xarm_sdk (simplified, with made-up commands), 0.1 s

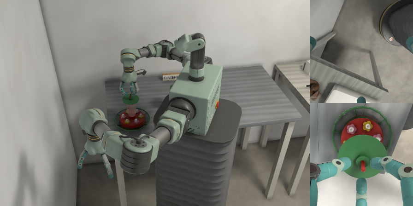R 456 -199 221, 0 0 -100, -20 98 0, 34, tips 0 -27 145, 21 12 145, -21 12 145. L 304 423 316, 0 0 -100, 0 -100 0, 142, tips 0 82 147, 71 -41 147, -71 -41 147. Base. Camera -268 1215 1352, 30 -74 -61, -93 -36 -2
right.set_servo_cartesian([455.8, -198.7, 220.8, 179.8, 0.2, -168.4])
right.set_gripper_position(204)
right.move_thumb(0.0, -26.7, 145.3)
right.move_index(21.1, 12.0, 145.5)
right.move_middle(-20.9, 12.3, 145.1)
left.set_servo_cartesian([303.9, 422.5, 316.5, 179.9, 0.1, 0.0])
left.set_gripper_position(850)
left.move_thumb(0.0, 82.0, 146.6)
left.move_index(71.1, -41.0, 146.5)
left.move_middle(-71.1, -41.1, 146.5)
base.move(0.0, 0.0, 0.0)

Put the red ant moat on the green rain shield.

right.set_servo_cartesian([436.0, -232.6, 245.7, 179.8, 0.1, -168.4])
right.set_gripper_position(253)
right.move_thumb(0.0, -29.1, 145.7)
right.move_index(25.6, 14.6, 146.8)
right.move_middle(-25.1, 14.9, 146.4)
left.set_servo_cartesian([303.7, 422.7, 316.4, 179.9, 0.1, 0.0])
base.move(0.0, 0.1, 0.0)
